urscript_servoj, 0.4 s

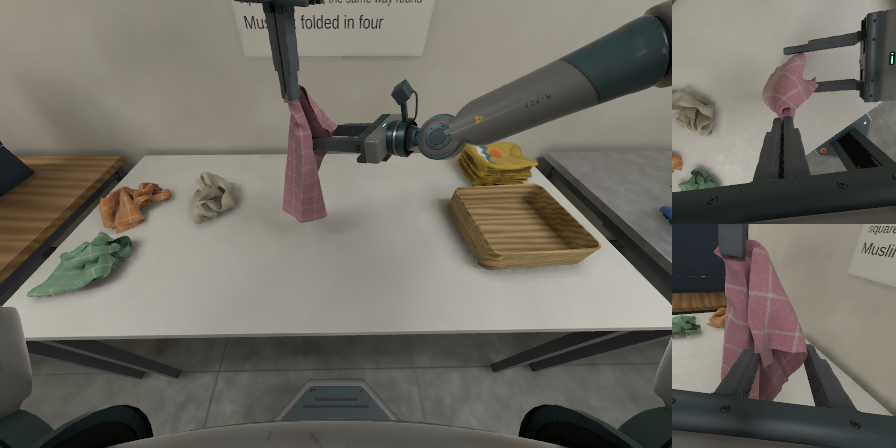R joints 125 31 -137 122 -40 -26 -29, 641 26 304, 51 82 -26, 85 -53 0, 55. L joints 125 21 -97 82 121 -100 32, 595 84 417, 0 0 -100, -50 -86 0, 2. Torso joints 653. Base. Head 0 49. Camera 134 0 575, 66 0 -75, 0 -100 0
servoj([2.1853, 0.5377, -2.3922, 2.1225, -0.6927, -0.4484, -0.4985]) # right
rq_move(146) # right
servoj([2.1808, 0.3614, -1.6906, 1.4290, 2.1163, -1.7467, 0.5550]) # left
rq_move(251) # left
set_torso([0.653])
set_base([0.000, 0.000, 0.0000])
set_head([-0.0007, 0.8503])

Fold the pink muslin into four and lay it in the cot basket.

servoj([2.2771, 0.4785, -2.4478, 2.2286, -0.4307, -0.6209, -0.6217]) # right
rq_move(176) # right
servoj([2.1808, 0.3618, -1.6904, 1.4293, 2.1157, -1.7464, 0.5537]) # left
rq_move(255) # left
set_base([0.000, 0.000, -0.0001])
set_head([-0.0007, 0.8476])
